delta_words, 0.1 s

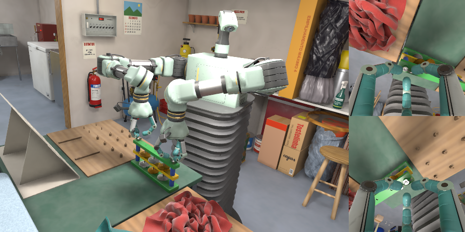R -108 454 923, -1 100 0, 41 0 91, 21, tips 0 -19 133, 16 9 133, -16 9 132. L 29 455 762, 0 100 1, -99 0 -10, 21, tips 0 19 132, 16 -9 133, -16 -10 133. Base. Camera 1410, 3 36 93, 100 -8 0

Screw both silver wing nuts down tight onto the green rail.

R left 6 up 1 away 2 ccw 36 open 1t500500500i499500500m500500500 L right 5 up 1 near 2 ccw 36 close 1t500500500i500500500m500499500 B500500500
